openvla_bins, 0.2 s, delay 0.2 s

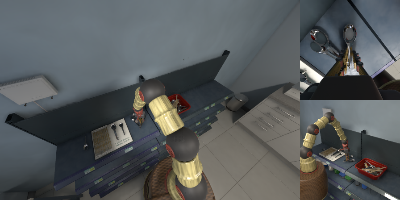R -85 221 1039, 5 60 80, 97 15 -17, 15. Base. Camera 956, 0 -66 -75

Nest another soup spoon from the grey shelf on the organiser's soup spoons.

126 124 121 128 128 128 19 128 128 128
